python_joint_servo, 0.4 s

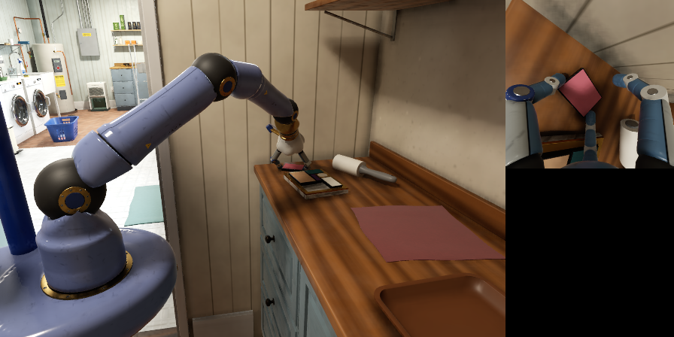R joints -6 54 25 68 -4 28 33, 717 302 28, 42 44 -80, 90 -33 29, 80, tips 0 -49 146, 41 23 147, -40 25 146. Torso joints 475. Base. Camera 102 -636 409, 41 84 -34, 90 -44 -2
arm.servo_j([-0.098, 0.941, 0.440, 1.186, -0.070, 0.485, 0.582])
arm.gripper.move(0.080)
arm.move_thumb(0.000, -0.049, 0.146)
arm.move_index(0.041, 0.023, 0.147)
arm.move_middle(-0.040, 0.025, 0.146)
torso.move(0.475)
base.move(0.000, 0.000, 0.000)

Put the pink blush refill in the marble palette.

arm.servo_j([-0.101, 0.947, 0.436, 1.186, -0.073, 0.476, 0.581])
arm.gripper.move(0.056)
arm.move_thumb(0.000, -0.040, 0.145)
arm.move_index(0.032, 0.018, 0.145)
arm.move_middle(-0.031, 0.018, 0.144)
